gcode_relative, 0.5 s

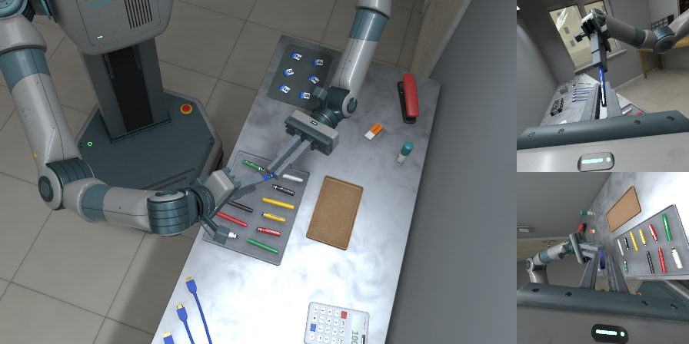R 653 107 237, -21 79 -58, 5 -58 -81, 20. L 631 176 198, 41 -91 -1, -89 -40 -21, 12. Camera 1089 -159 1263, -39 25 -89, 44 90 6

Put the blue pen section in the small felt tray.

T1 G91 G1 X0.5 Y-0.4 Z0.6 A0.8 B-3.2 C2.0 S7.2
T2 G91 G1 X0.0 Y0.0 Z0.0 A0.0 B0.0 C0.0 S0.1
